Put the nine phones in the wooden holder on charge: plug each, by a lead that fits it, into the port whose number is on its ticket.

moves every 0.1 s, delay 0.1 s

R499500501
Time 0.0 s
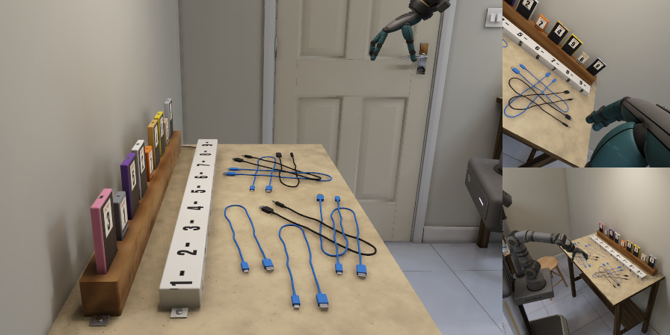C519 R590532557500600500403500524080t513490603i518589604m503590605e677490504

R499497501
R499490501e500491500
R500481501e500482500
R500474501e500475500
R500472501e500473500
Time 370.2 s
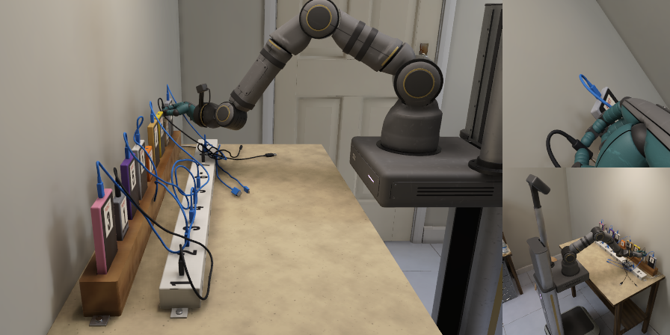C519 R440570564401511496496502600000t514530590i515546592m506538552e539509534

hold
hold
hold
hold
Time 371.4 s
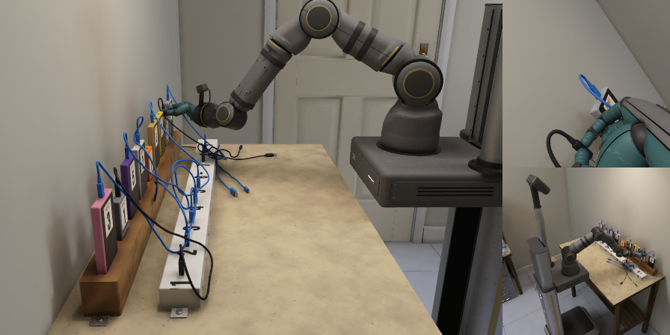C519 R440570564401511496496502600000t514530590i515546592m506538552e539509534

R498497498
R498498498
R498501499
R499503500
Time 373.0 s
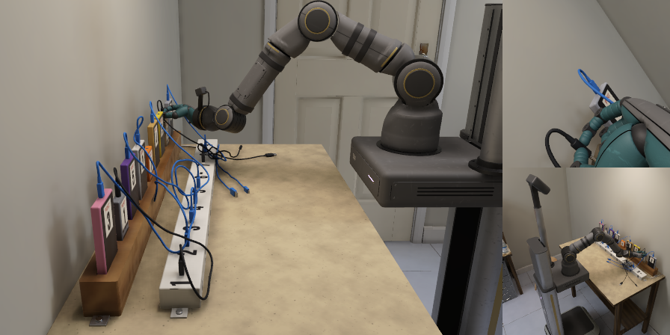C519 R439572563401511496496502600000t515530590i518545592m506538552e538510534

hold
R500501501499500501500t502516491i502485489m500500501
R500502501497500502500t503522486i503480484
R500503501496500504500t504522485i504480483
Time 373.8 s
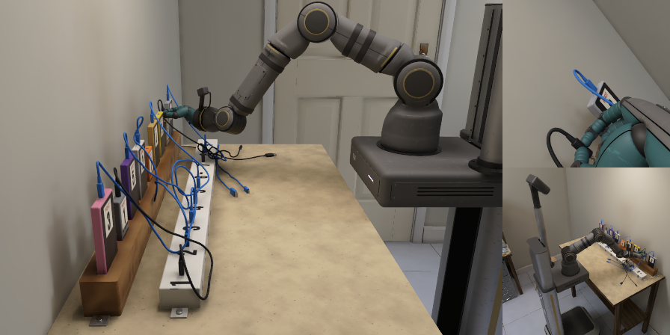C519 R439572564400505495495508600000t515531590i516546592m506538553e538511535

R500504500500500500500
R500505500
hold
hold
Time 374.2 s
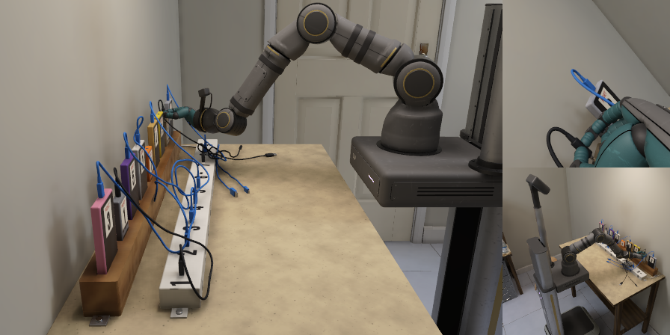C519 R440572564400504495495508600000t515531590i516545592m506538552e538512536

R500502499499500500500
R500501499
R500501499501500504500
R501501498505500508500
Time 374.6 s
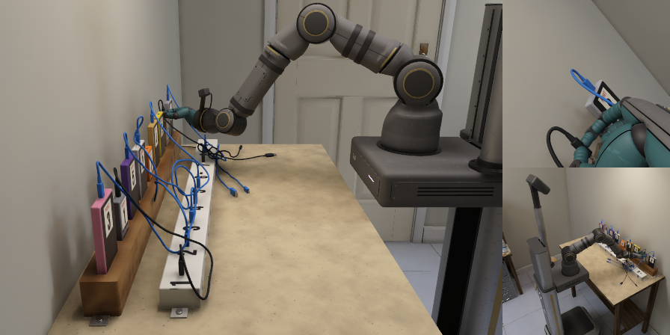C519 R440572564400503495495508600000t515531590i516545592m506538552e538512536

R501502498506499508500
R500504498505499505500
R500505499504499502500
R500506499
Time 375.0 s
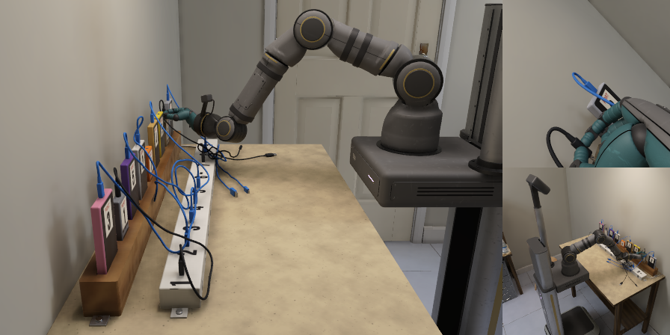C519 R440572563400496494494502600000t515531590i516545592m506538552e536515535

R500505500502500500500
R500506500502500500500
R500506500
R500507500502499499500
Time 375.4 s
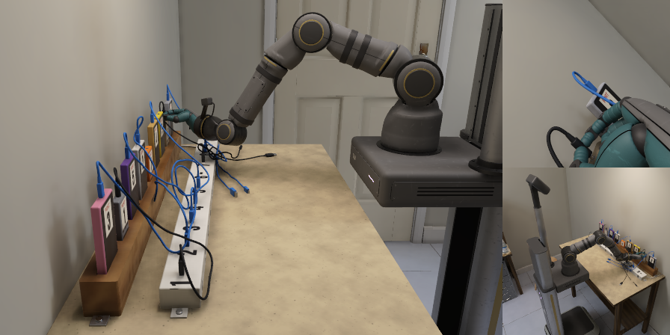C519 R440573563400495494494499600000t516531590i516545592m506538552e536517535

R500507500
R500508500
R500508499
R500509499
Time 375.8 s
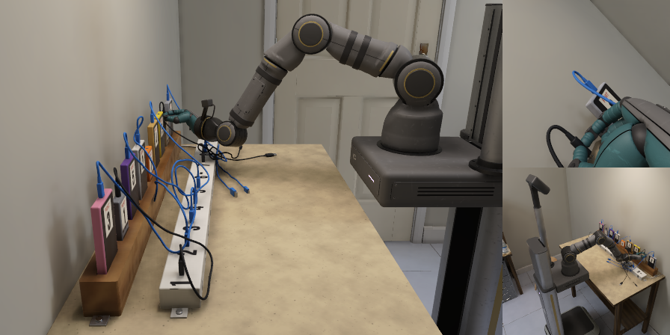C519 R440574563400496493493497600000t517531591i516545592m506538552e535518535

R499509499
R499509499
R500510499
R500508499
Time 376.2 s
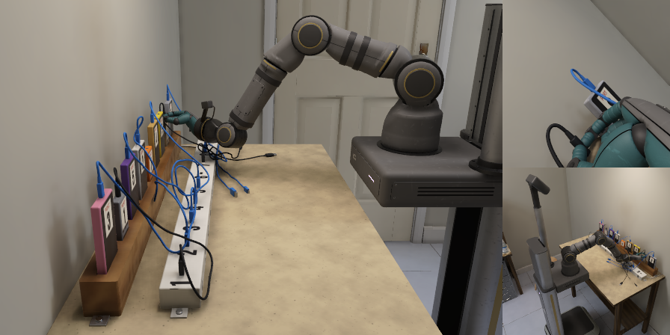C519 R440575564400496493493497600000t517531591i516545592m506538552e535518535

R500507499
hold
hold
R500503499498500499500t501522485
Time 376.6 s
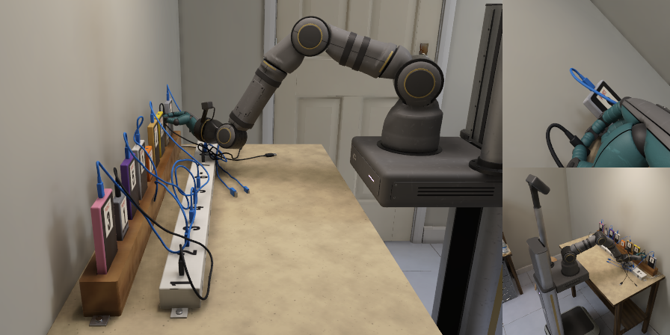C519 R440575563400495493493497600000t518531591i516545592m506538552e535519535

R500500499496500499500t500516489i504485488m500499502
R500497499495500499500t498504497i501498496m500498506
R501495499494500500500t497494501i499508499m500500507
R511494500t498493501i499509499m500500507
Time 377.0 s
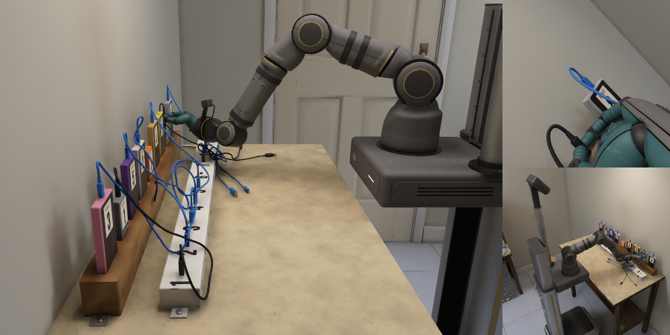C519 R440575563400496493493501600000t516531590i516547592m506536556e535518536

R522492501498500500500t499492501i499508500m500500505
R531492501502499497500t499496500i499504501
R535492502505496494500t500499499i500500501
R539491503512492486500i500499500
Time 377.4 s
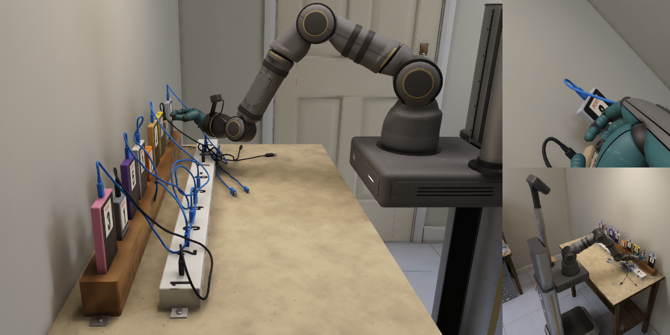C519 R447572563400498493492503600009t515524591i514555592m506536562e538512536

R541491503518489479500
R543492503523486474500
R544494503525485473500
R543496506526485473500
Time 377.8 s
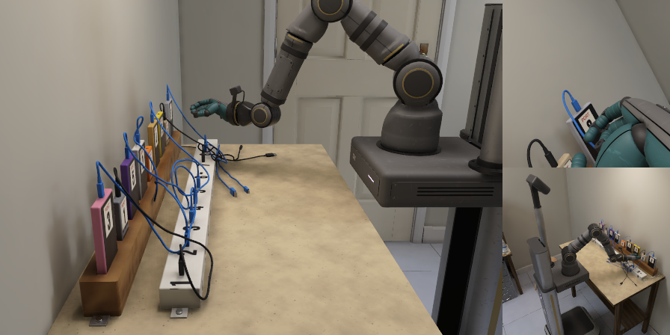C519 R461570564404523482478486597008t515524590i515554592m506536562e546500536

R542499510526485473500
R538503516527484473500
R534507522527484473500
R528510528527483474500
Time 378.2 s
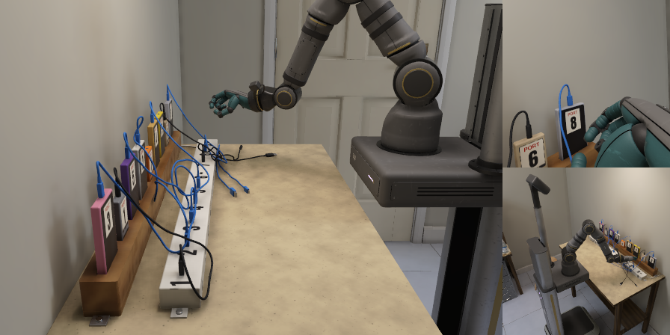C519 R475571568420557479455467583008t515524590i515554592m506536562e557489535

R523512534527483474500
R518514537528483475500
R516516539528483475500
R514517539527482475500
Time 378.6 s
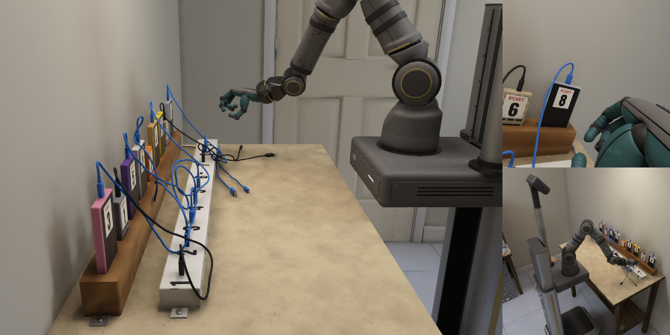C519 R483576579444582488430461560008t515524590i515554592m506536562e561487537

R514517540527482475500
R514519540526481475500
R514522538526481474500
R512528533526481474500
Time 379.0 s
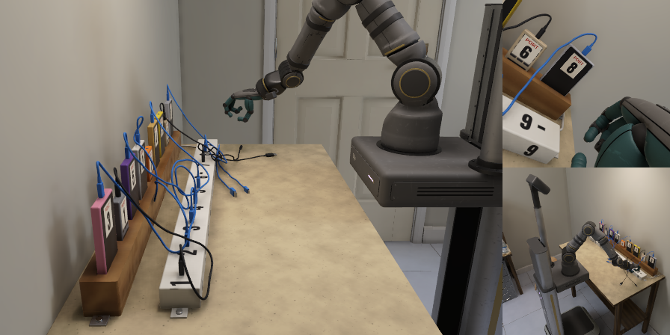C519 R488583593470595507410469531008t515524590i515554592m506536562e560489540

R509534527525482474500
R505539518521485478500
R502539510516488483500
R501528504510493489500
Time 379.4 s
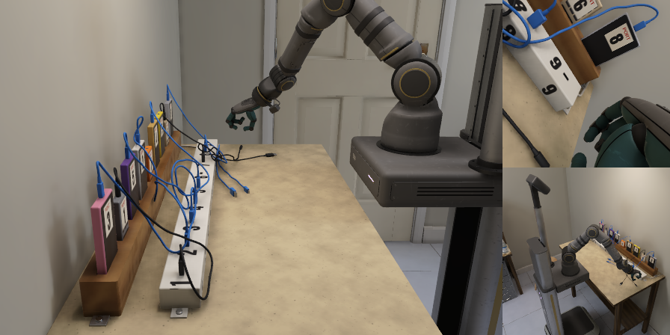C519 R492595602493595530401491506008t515524590i515554592m506536562e553495543

hold
R500505500
hold
hold
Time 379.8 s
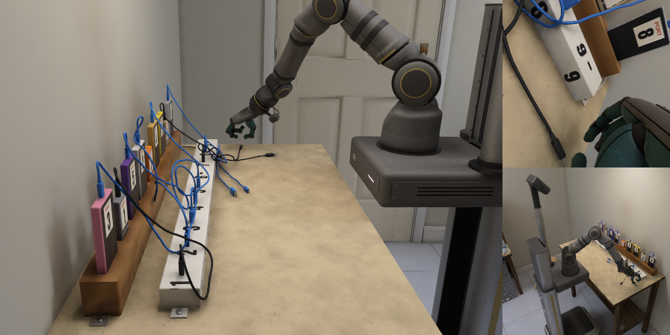C519 R492600603498593536400498501008t515524590i515554592m506536562e549499543

hold
R499508499500503500500
R498516499500506500500
R498521499
R499520500
